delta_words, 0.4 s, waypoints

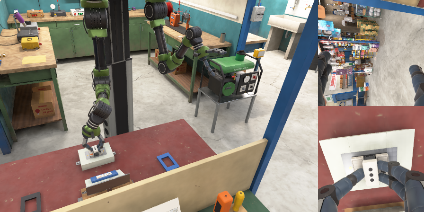R -307 846 893, 4 100 0, 92 -4 40, 18, tips 0 -17 145, 12 17 146, -12 18 146. L 353 471 1212, 65 26 -71, -17 97 19, 126, tips 0 75 145, 12 -74 147, -12 -74 147. Base. Camera 921, 2 54 84, 100 -4 0

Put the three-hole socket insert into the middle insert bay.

R right 1 down 7 tipaway 0 close 15t500508497i500492497m500492497 L right 0 B500500500
